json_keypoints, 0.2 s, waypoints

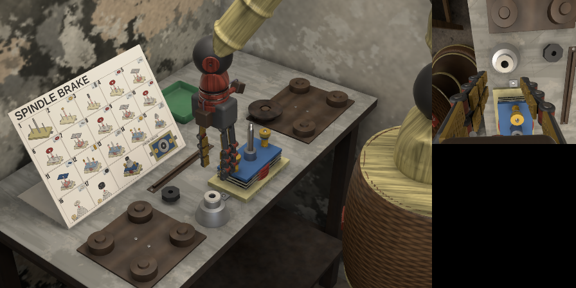R 499 52 152, -1 -1 -100, 90 -43 -1, 52. Base. Camera 223 1225 1072, 19 -79 -58, -97 -22 -1
{"arm": {"points": [500.3, 53.9, 271.6, 465.8, 68.0, 151.9, 531.3, 37.0, 151.4]}, "base": [0.0, 0.0, 0.000]}

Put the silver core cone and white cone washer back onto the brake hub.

{"arm": {"points": [504.0, 65.4, 236.9, 470.1, 79.4, 117.0, 536.3, 50.0, 116.7]}, "base": [0.0, 0.1, 0.000]}
